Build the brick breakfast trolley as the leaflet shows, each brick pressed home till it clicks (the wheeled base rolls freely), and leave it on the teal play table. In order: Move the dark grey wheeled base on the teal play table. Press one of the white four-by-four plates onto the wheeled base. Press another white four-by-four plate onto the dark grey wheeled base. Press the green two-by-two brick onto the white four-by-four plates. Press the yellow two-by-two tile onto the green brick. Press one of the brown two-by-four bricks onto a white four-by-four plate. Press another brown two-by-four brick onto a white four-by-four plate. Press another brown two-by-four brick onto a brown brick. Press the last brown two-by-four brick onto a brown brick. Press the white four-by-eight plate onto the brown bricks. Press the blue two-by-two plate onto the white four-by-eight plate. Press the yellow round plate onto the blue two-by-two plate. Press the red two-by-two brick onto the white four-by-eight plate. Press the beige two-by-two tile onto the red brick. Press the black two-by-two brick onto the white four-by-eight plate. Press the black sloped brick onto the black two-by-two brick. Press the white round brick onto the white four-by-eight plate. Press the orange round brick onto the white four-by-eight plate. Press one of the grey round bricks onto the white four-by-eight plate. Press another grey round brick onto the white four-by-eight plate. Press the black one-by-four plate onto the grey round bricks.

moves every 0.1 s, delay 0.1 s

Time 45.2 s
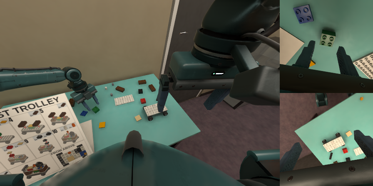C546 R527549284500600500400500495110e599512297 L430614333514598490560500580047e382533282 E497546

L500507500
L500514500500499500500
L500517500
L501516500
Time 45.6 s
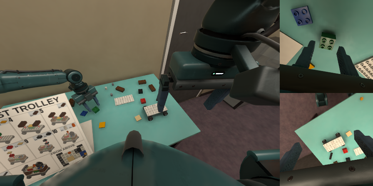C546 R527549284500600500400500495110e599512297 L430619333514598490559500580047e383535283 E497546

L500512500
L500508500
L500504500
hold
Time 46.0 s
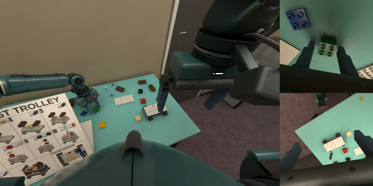C546 R527549284500600500400500495110e599512297 L430623333514598490559500580047e384537283 E497546

hold
L500500500500500500460
L500500500500500500460
L500500500500500500460
L500500500500500500463
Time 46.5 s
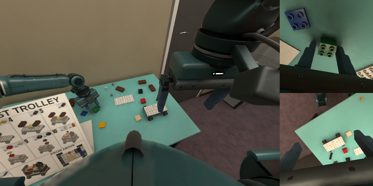C546 R527549284500600500400500495110e599512297 L430623333514598490559500580032e383537283 E497546

hold
hold
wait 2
L500488500
L502476500500499500500e498488497
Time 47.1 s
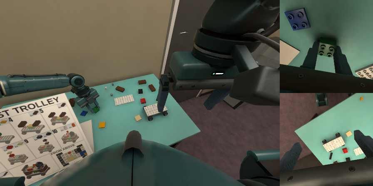C546 R527549284500600500400500495110e599512297 L430621333514598490559500580030e383537283 E497546

L513471500500494500500e501485500
L527475499499490500500e507485506
L540482499499487500500
L548489499500485500500
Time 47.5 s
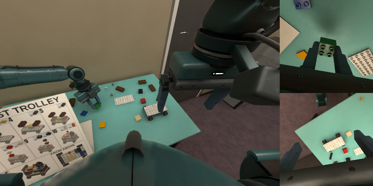C546 R527548284500600500400500495110e599512297 L440610333515598491548500587030e386530285 E497546

L552494499500484500500
L553496499500484500500e525495522
L552497499500484499500e530493523
L553498498500484499500
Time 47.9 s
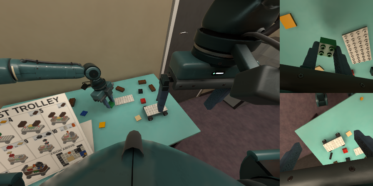C546 R527549284500600500400500495110e599512297 L463609333517598495527500596030e397528294 E497546

L552498498500484500500
L552497499500484500500
L552497499500484500500e539494518
L552497499500484499500e542493516
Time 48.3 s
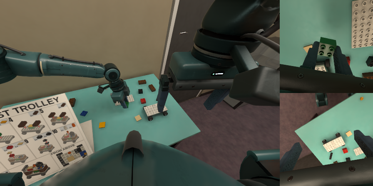C546 R527549284500600500400500495110e599512297 L485608332517598499504500600030e412527303 E497546

L552497499500484500500e544496514
L552497499500484500500e546499512
L551498499500484500500e546499509
L548499499500485499500e544500506
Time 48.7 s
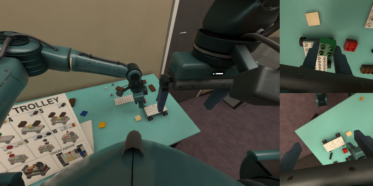C546 R527549284500600500400500495110e599512297 L507607332517599503480500598030e432525308 E497546

L542500499500487499500e539500503
L534502499500490499500
L522507499501494500500
L511510500
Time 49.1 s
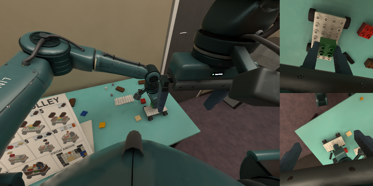C546 R527549284500600500400500495110e599512297 L521607332517598506466500594030e443526309 E497546

L503507500
hold
hold
L500500500
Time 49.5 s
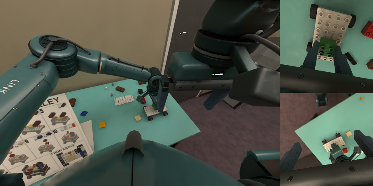C546 R527549284500600500400500495110e599512297 L523610331517598507465500594030e447528309 E497546

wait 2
L500503500
L501506501500501500500
hold
L500502500
hold
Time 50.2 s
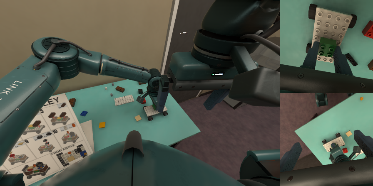C546 R527549284500600500400500495110e599512297 L523611332517598506466500594030e447529309 E497546

hold
hold
L500502500
L500504500
L500506500
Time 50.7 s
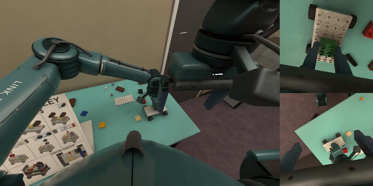C546 R527549284500600500400500495110e599512297 L523612332517598506466500594030e447529309 E497546

L500507500
L500509500
L499511499
L499509499
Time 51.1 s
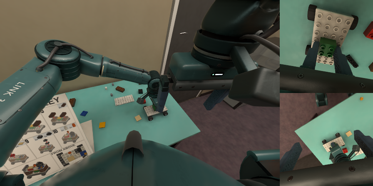C546 R527549284500600500400500495110e599512298 L523613332517598507466499594030e447530310 E497546

hold
hold
hold
hold
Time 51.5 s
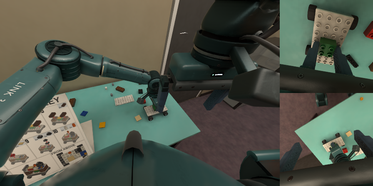C546 R527549284500600500400500495110e599512298 L523613332517598507466499594030e447530310 E497546

L498504499
L498500499499500501510
L500499500499500500505
L501499500500500500500
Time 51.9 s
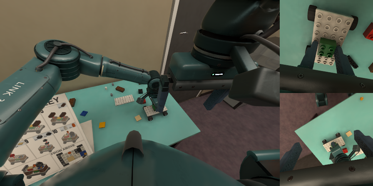C546 R527549284500600500400500495110e599512297 L523613332517598506466500594035e447530309 E497546

hold
hold
hold
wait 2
L500488500
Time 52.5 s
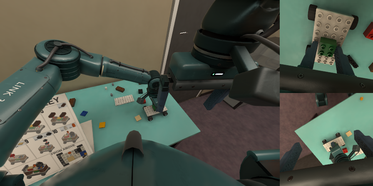C546 R527549284500600500400500495110e599512297 L523613332516598506466500594035e447530309 E497546

L499475500e496484498
L494462500500500501500e492475496
L488456499e486473495
L477456499499500502500e476474494
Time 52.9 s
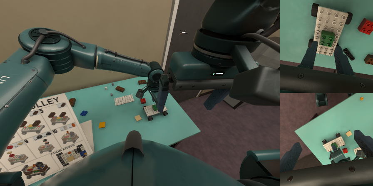C546 R527549284500600500400500495110e599512297 L521601331516599507466499594035e445524308 E497546

L467461497499500502500e469477493
L460468496499500502500e463478490
L455474496499500502500e460483488
L452479496499500502500e458487486
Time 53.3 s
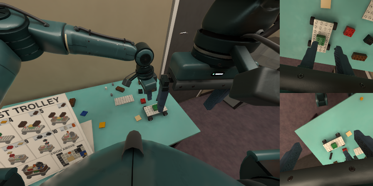C546 R527549284500600500400500495110e599512297 L504584330513599506466499594035e428512304 E497546

L450481496498500502500e458489484
L449482496498500503500
L449483496
L450483495499500502500
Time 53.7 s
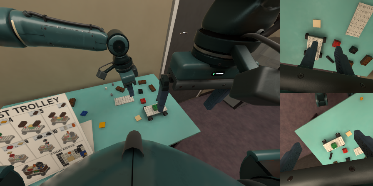C546 R527549284500600500400500495110e599512297 L483576328510599504466500594035e410508296 E497546

L450483495499500503500e462496475
L450482496499500503500e466496474
L450482496499500503500e467499473
L449483496e468502472
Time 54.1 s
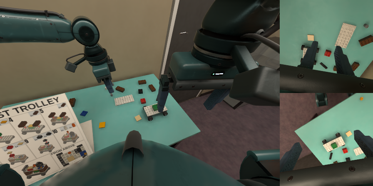C546 R527549284500600500400500495110e599512297 L462568326507600503466500594035e394507285 E497546

L449483496499500502500e471503471
L450482496499500503500
L450482496499500503500
L450482496499500503500
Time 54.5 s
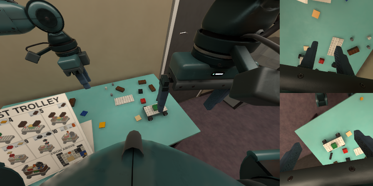C546 R527549284500600500400500495110e599512297 L441561324505600502466500594035e382510273 E497546

L449482496
L451482496499500502500e485505476
L453483496499500503500e488503478
L459485497
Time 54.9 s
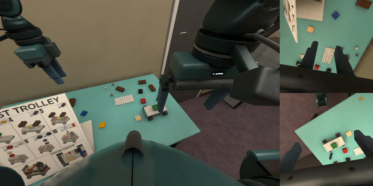C546 R527549284500600500400500495110e599512297 L420553322502600501466500594035e375513262 E497546

L465488498499500502500
L473491498
L481493498
L490496499500499501500
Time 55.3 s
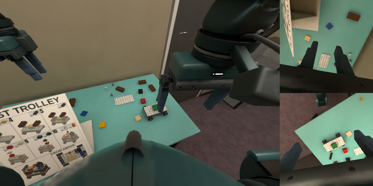C546 R527549284500600500400500495110e599512297 L408549320501600500466500594035e373515258 E497546

hold
L500500501500500501500
hold
R499501501500501500460
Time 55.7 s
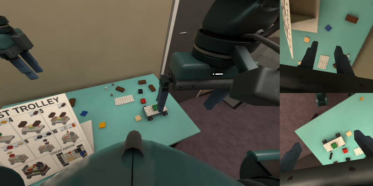C546 R527549284500600500400500495110e599512297 L407549321500600500466500594035e373515258 E497546

R493509506499505500460
R486518512499509500460
R479527519498514500460
R474533523498517500460
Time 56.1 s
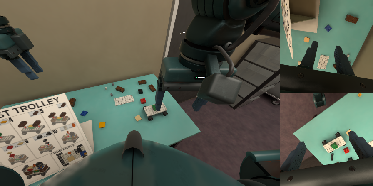C546 R521556289500600498400500507081e595514301 L407549321500600500466500594035e373515258 E497546

R472536525498519500466
R472536526498519501500e479512514
R472536526499519501500
R471536526499520501500
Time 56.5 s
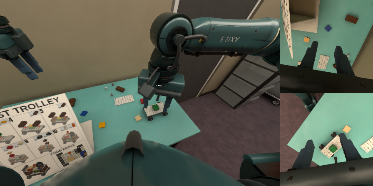C546 R510571300499600495406501534047e585520308 L407549321500600500466500594035e373515258 E497546

R471536525499519502500
R471536525498519502500
R470536525498519502500
R469536525499520502500
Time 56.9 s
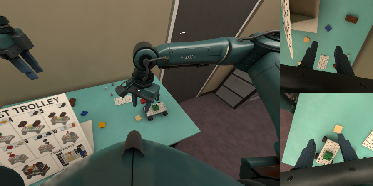C546 R497586310495600492419501559047e575528313 L407549321500600500466500594035e373515258 E497546

R467534523499520502500
R463532519499519502500
R458528513499519502500
R453523506500520502500
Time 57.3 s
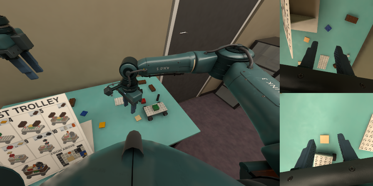C546 R482600318491599492439501579047e561537316 L407549321500600500466500594035e373515258 E497546

R450516497500520503500
R449509490500519503500
R449506485500519503500
R452506482500519503500
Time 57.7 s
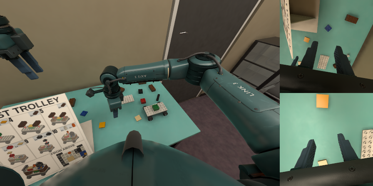C546 R461605315486599494464500593047e543541315 L407549321500600500466500594035e373515258 E497546

R460512484500517503500
R470517488500514502500
R482520493500509502500
R493518497
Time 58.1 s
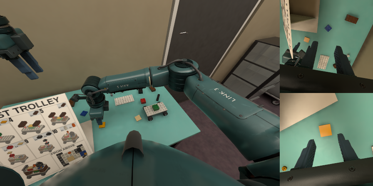C546 R447612309483598497483500599047e531545311 L407549321500600500466500594035e373515258 E497546

R499511500
hold
hold
hold
R499509499
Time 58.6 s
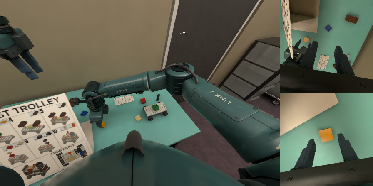C546 R447615309482598498484499599047e531546311 L407549321500600500466500594035e373515258 E497546

R499519498
R499522498
R500518500
R500513500
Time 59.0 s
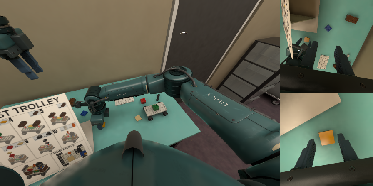C546 R447622309482598497484500599047e530551310 L407549321500600500466500594035e373515258 E497546

R500508500
R500505500
R501504500
R500503500
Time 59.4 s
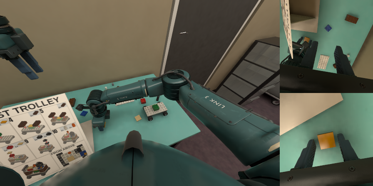C546 R447625309482598497484500599047e529552310 L407549321500600500466500594035e373515258 E497546

R500503500499500499460
R500503500500500499460
R501503500500500500460
R501503499500500500461
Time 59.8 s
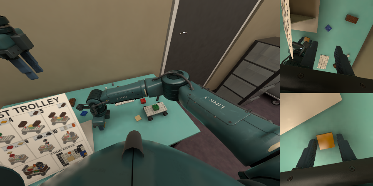C546 R447625309483598497484500599039e529552310 L407549321500600500466500594035e373515258 E497546

R501503500500500500500
hold
hold
hold
R501491500e501490502
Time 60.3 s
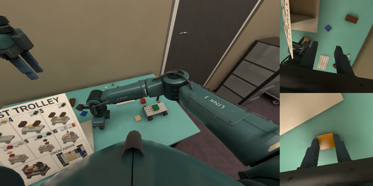C546 R447625309482598497484500599031e529552310 L407549321500600500466500594035e373515258 E497546

R502479501
R511472505500499500500
R524475510500498500500
R536483515499497500500
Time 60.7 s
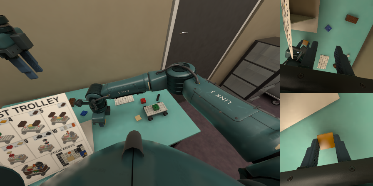C546 R452615311482598497482499598031e535545313 L407548321500600500466500594035e373515258 E497546

R543491518499496500500
R547496519500496500500
R548498519500497499500
R549498517499497499500
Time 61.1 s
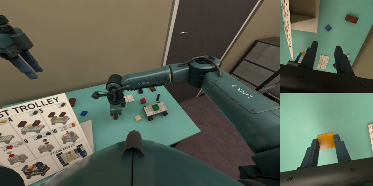C546 R471612319482598496477499597031e554542316 L407548321500600500466500594035e373515258 E497546

R549497516499496499500
R549495515500496500500
R549493514500497500500
R549491513500497500500
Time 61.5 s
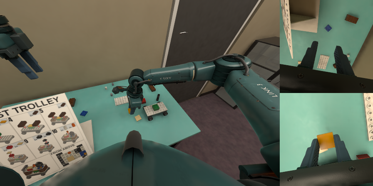C546 R489611324482598495473500596031e569541315 L407548321500600500466500594035e373515258 E497546

R549489512500497499500
R548489510500496499500
R546490509
R540493508499497500500e529492485
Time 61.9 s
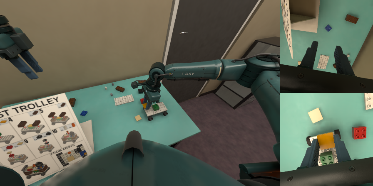C546 R512606329483598495468500595031e592538307 L407548321500600500466500594035e373515258 E497546

R532496506e523495487 Le500498499
R521503504 L500500500
R511508502
R504508501
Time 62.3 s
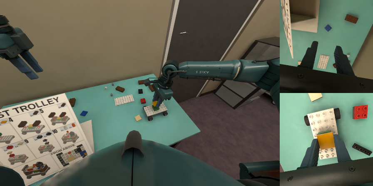C546 R522607331483598493466500594031e598538304 L407549321500600500466500594035e373514257 E497546

R501503500
hold
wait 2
R499503498
R498505497500501500500
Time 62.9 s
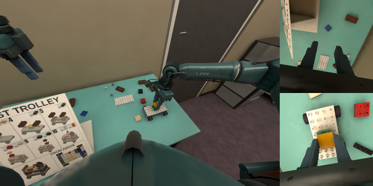C546 R522607331483598494466500594031e599539303 L407549321500600500466500594035e373514257 E497546

hold
hold
R500500500
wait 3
R501500500
hold
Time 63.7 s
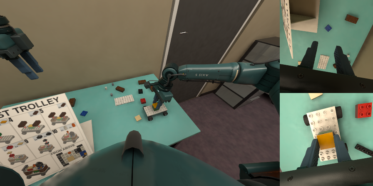C546 R522609331483598494467500594031e598539304 L407549321500600500466500594035e373514257 E497546

hold
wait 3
R500502500
R500504500
R500506500
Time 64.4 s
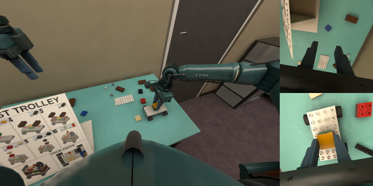C546 R522609331483598494467500594031e598539304 L407549321500600500466500594035e373514257 E497546

R500507500
R500509500
R500511500
hold
